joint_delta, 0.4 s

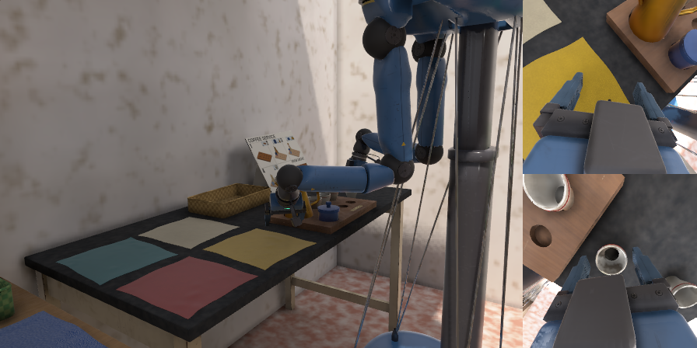R joints 21 -9 111 15 -97 -68, 397 -276 854, 17 21 -96, 76 -64 0, 79. L joints 48 -13 108 42 -98 -91, 363 305 865, 45 -50 -74, -75 -67 0, 94. Torso joints 737. Base. Camera -350 1354 1255, 59 -78 -18, -80 -60 -3

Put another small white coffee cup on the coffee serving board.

R499498478498525495500 B500500500
